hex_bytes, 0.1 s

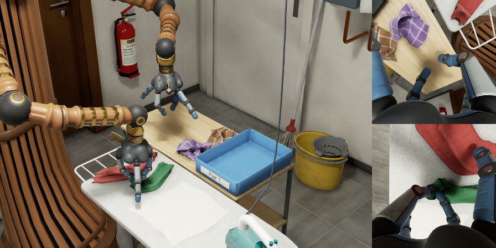R -225 1192 1582, -11 99 3, 97 10 23, 1, tips 0 -4 178, 116 0 177, 0 16 176, -115 0 177. L -98 1086 1923, 0 100 0, -63 0 -78, 34, tips 0 27 179, 146 0 157, 0 -27 179, -146 0 158. Base. Camera 2124, -1 52 86, 100 2 0

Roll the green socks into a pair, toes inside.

7FC8067F283F7EF7E8FFF800800800800800800800800800800800800800800800800800800D31800800800800800800800800800800800800800800800
